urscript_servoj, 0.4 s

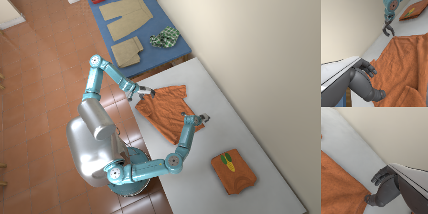R joints 103 24 -97 69 -117 57 -127, 711 -140 852, 0 0 -100, 100 5 0, 39, tips 15 20 124, 21 74 125, 4 74 125. L joints 127 58 -100 136 72 -72 68, 463 175 962, 0 1 -100, -97 26 0, 51, tips 15 -14 124, 21 -80 126, 4 -80 125. Torso joints 192. Base. Camera 347 -535 2118, 12 46 -88, 87 -47 -12
servoj([1.7958, 0.4156, -1.7014, 1.2009, -2.0338, 0.9878, -2.2247]) # right
rq_move(150) # right
set_thumb([0.015, 0.020, 0.124]) # right
set_index([0.021, 0.074, 0.125]) # right
set_middle([0.004, 0.074, 0.125]) # right
servoj([2.2247, 1.0040, -1.7511, 2.3686, 1.2584, -1.2577, 1.1822]) # left
rq_move(119) # left
set_thumb([0.015, -0.014, 0.124]) # left
set_index([0.021, -0.080, 0.126]) # left
set_middle([0.004, -0.080, 0.125]) # left
set_torso([0.192])
set_base([0.000, 0.000, 0.0000])

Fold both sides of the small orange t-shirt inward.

servoj([1.7893, 0.4138, -1.7043, 1.1963, -2.0394, 0.9812, -2.2237]) # right
rq_move(149) # right
set_thumb([0.015, 0.019, 0.124]) # right
set_base([0.000, 0.000, -0.0003])
